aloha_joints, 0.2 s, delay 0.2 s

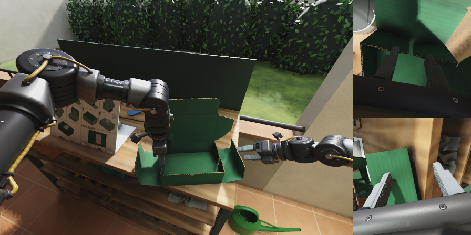R joints 84 59 -114 98 -14 16 -43, 571 -268 909, 35 72 -60, 7 -66 -74, 70. L joints 103 10 -113 97 -68 11 93, 511 81 945, 0 0 -100, 99 10 0, 45. Torso joints 748. Base. Head 3 39. Camera 133 3 1455, 78 4 -63, 5 -100 0
[1.800, 0.166, -1.966, 1.691, -1.187, 0.184, 1.620, 0.41, 1.468, 1.029, -1.987, 1.714, -0.238, 0.274, -0.747, 0.64, 0.748, 0.000, 0.000, 0.000, 0.050, 0.680]

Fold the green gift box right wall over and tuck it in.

[1.782, 0.163, -1.978, 1.683, -1.178, 0.168, 1.616, 0.42, 1.441, 0.950, -1.949, 1.798, -0.239, 0.120, -0.687, 0.67, 0.747, 0.000, 0.000, 0.000, 0.048, 0.680]
